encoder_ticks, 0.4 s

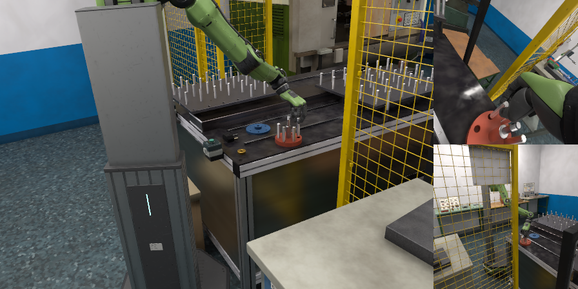R joints 10 37 49 -82 115, 305 -595 104, -4 -4 -100, -64 -77 6, 7, tips 15 35 124, 24 59 125, 6 55 125, -10 41 61. Torso joints 943. Base. Camera -1259 -327 747, 90 6 -43, 3 -100 -7
2164,2464,2606,1114,3360,7,15,35,124,24,59,125,6,55,125,-10,41,61,943,0,0,2048

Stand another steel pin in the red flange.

2160,2462,2609,1124,3363,0,14,39,123,23,57,124,6,54,125,-10,41,61,943,0,0,2048
